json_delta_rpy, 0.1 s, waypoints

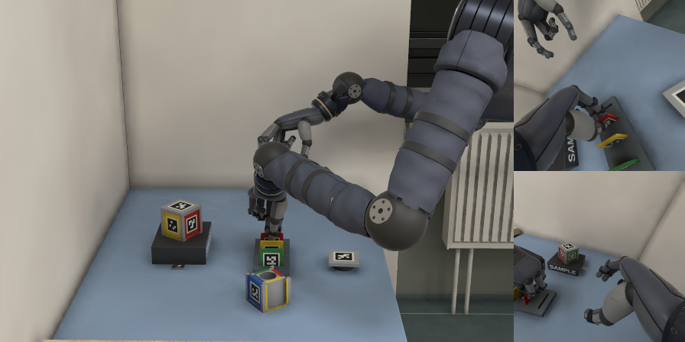R 514 -33 151, 7 49 -87, 95 24 21, 63, tips 15 8 124, 23 86 125, 6 86 125, -10 40 66, -21 39 60. L 470 139 50, 10 4 -99, -36 93 0, 0, tips 15 -40 124, 24 -54 125, 6 -55 125, -10 -40 64, -21 -39 58. Camera -88 1504 718, 37 -86 -34, -92 -39 -1

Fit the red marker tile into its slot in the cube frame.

{"right": {"position": {"x": -0.9, "y": -0.8, "z": 0.3}, "thumb": {"thumb_x": 0.1, "thumb_y": 0.1, "thumb_z": 0.0}, "index": {"index_x": 0.0, "index_y": 0.2, "index_z": 0.0}, "middle": {"middle_x": 0.0, "middle_y": 0.2, "middle_z": 0.0}, "ring": {"ring_x": -0.1, "ring_y": 0.0, "ring_z": 0.1}, "little": {"little_x": 0.4, "little_y": 0.0, "little_z": 0.1}}, "left": {"position": {"x": 0.0, "y": 0.1, "z": 20.0}, "rotation": {"roll": -0.2, "pitch": -0.1, "yaw": -0.5}, "thumb": {"thumb_x": 1.7, "thumb_y": -10.8, "thumb_z": -3.8}, "index": {"index_x": -1.7, "index_y": 7.1, "index_z": -1.9}, "middle": {"middle_x": -0.5, "middle_y": 5.2, "middle_z": -2.3}, "ring": {"ring_x": 0.1, "ring_y": 0.1, "ring_z": -4.7}, "little": {"little_x": 1.0, "little_y": -1.0, "little_z": -3.0}}}
